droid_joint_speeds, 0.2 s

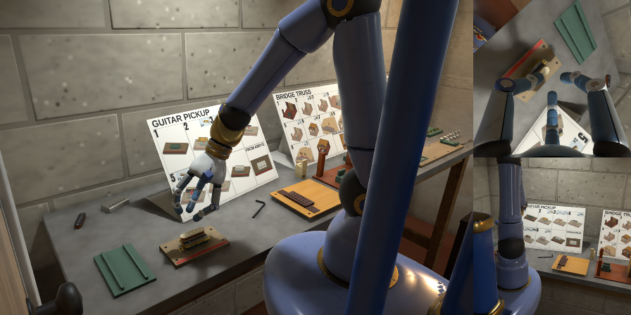R joints -33 8 -13 133 49 35 -44, 368 230 103, 6 46 -89, 90 35 25, 32, tips 0 -24 146, 21 12 147, -21 12 147. Torso joints 527. Base. Camera -268 526 529, 77 -52 -38, -55 -83 2

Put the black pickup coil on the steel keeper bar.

[-0.01, 0.00, 0.01, 0.00, 0.00, -0.01, 0.02, 0.77, 0.000, 0.000, 0.000, 0.000, 0.000, 0.000, 0.000, 0.000, 0.000, 0.000, 0.000, 0.014, 0.00]
